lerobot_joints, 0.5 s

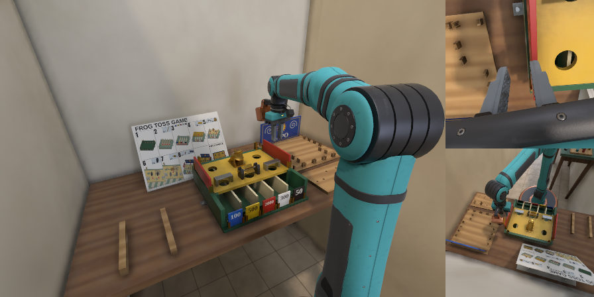R joints 23 1 97 0 82 -30, 615 -239 983, 0 0 -100, -11 99 0, 27. Base. Camera -72 333 1354, 83 -36 -43, -43 -90 -6
{"j1.pos": 23.3, "j2.pos": 0.5, "j3.pos": 96.9, "j4.pos": 0.0, "j5.pos": 82.1, "j6.pos": -29.8, "grip.pos": 24, "forward.pos": 0.0, "left.pos": 0.0, "turn_left.pos": 0.0}

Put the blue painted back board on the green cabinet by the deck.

{"j1.pos": 26.2, "j2.pos": 9.6, "j3.pos": 86.2, "j4.pos": 0.1, "j5.pos": 83.9, "j6.pos": -55.2, "grip.pos": 24, "forward.pos": 0.0, "left.pos": -0.1, "turn_left.pos": 0.0}
